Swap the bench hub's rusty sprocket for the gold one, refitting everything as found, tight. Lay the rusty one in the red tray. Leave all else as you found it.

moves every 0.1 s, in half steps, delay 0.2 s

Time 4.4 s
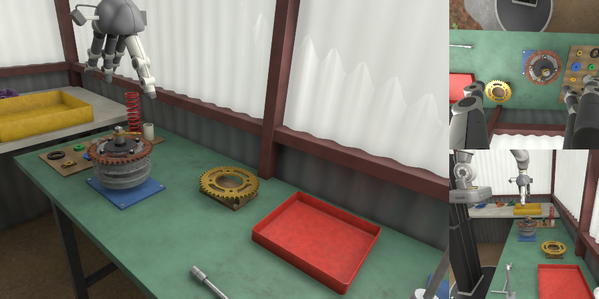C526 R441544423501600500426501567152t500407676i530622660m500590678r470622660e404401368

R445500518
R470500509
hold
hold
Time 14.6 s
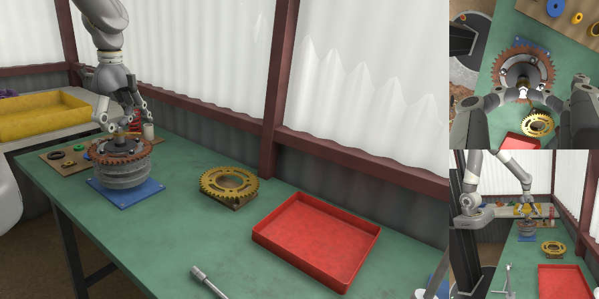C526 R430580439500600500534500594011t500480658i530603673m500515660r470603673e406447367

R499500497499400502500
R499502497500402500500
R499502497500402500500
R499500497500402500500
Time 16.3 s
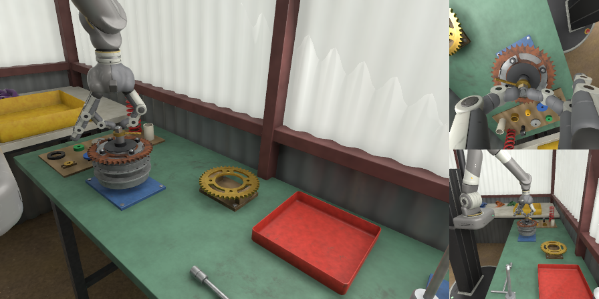C526 R429580438500600500405501468011t500480658i530604673m500515660r470604673e411447364

R502500501500582500500t500497500i500501499m500505500r500501499
R499500502500596500500t500499500i500511492r500511492
R499500502500598500500i500512492r500512492
R502498501500600500500i500514490r500514490
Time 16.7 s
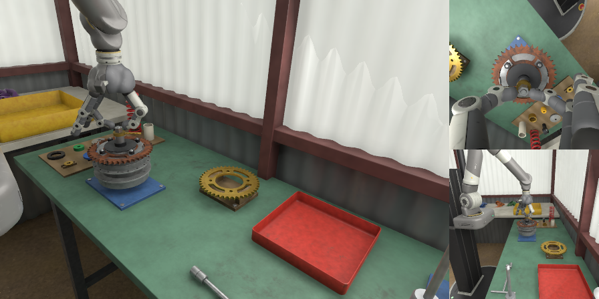C526 R430580438500600500400500501019t500476658i530603673m500519660r470603673e410447365

R502498501500600500500i500512491r500512491
R500500500500598500500i500506494r500506494
R500500500500598500500i500505496r500505495
R502500501500598500500t500501500i500504496r500504496
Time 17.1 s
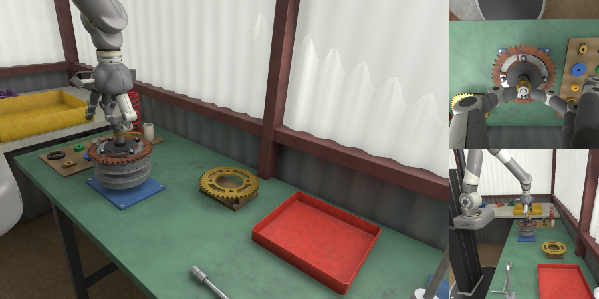C526 R430580439500600500428500570021t500476658i530618663m500521660r470618663e408447366

R502500501500600500500
R502500501500598500500
R502500501500598500500
R501500498500598500500
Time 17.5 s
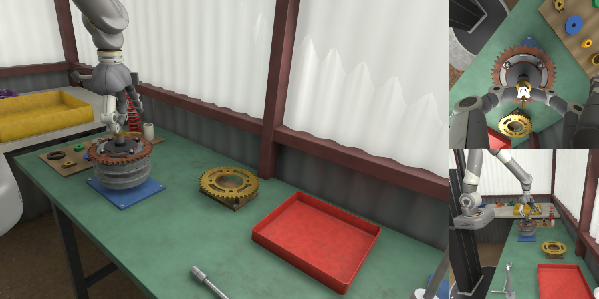C526 R430580439500600499507501600020t500477658i530624657m500521660r470624657e407447367

R501500498500598500500
R501500498500598500500
R501500498500598500500
R501500498501598498500
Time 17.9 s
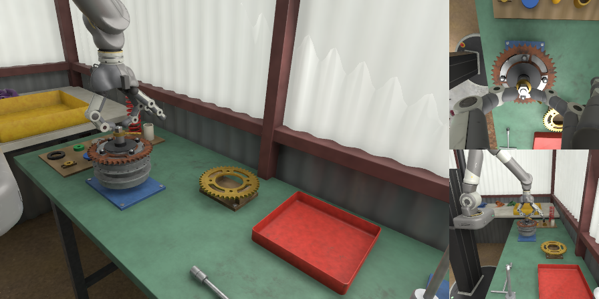C526 R430580439500600499567501574020t500477658i530624657m500521660r470624657e405447368

R500500500501600498500
R500500500500598500500
R501500498500598500500
R499500497500598500500
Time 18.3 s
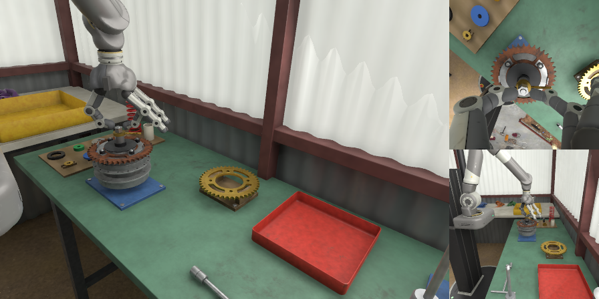C526 R430580438500600500600500497020t500477658i530624657m500521660r470624657e403447368

R498498499500598500500
R500500500500598500500
R500500500501598498500
R498500499501598498500
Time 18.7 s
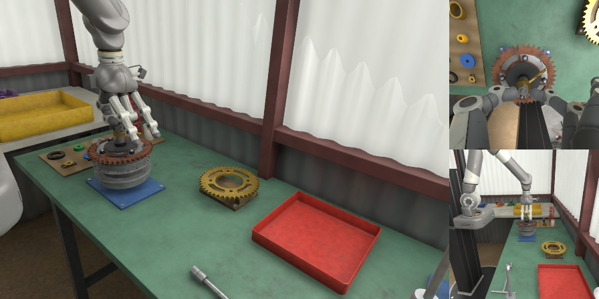C526 R430580438499600500570500429020t500477658i530624657m500521660r470624657e402447369

R496500498500596500500
R499500497500594500500
R501500498500568500500
R500500500500530500500
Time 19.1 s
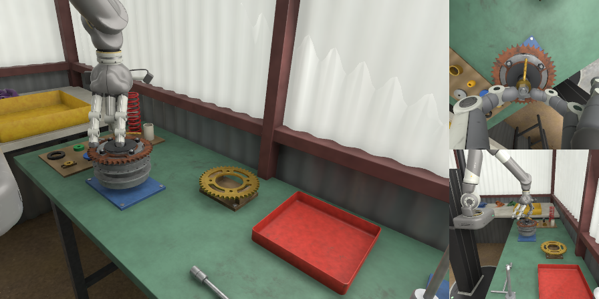C526 R430580438500600500502500400020t500477658i530624657m500521660r470624657e400446369

hold
hold
Rt500501500m500499500
Rt500505500m500495500
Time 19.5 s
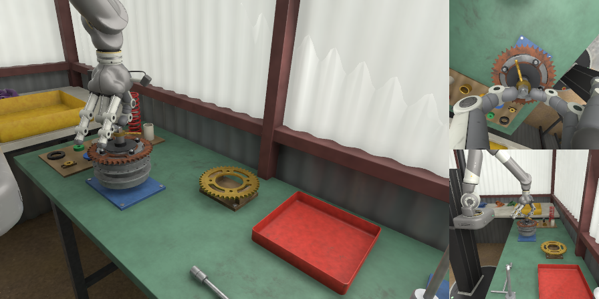C526 R430580438500600500480500402020t500477658i530624657m500521660r470624657e399446369

R498500499500498500500
Rt500505500m500495500
R500500500500492500500t500499500m500495500
R501500498500458500500m500495500
R501500498500422500500t500501498i500499501m500497498r500500501
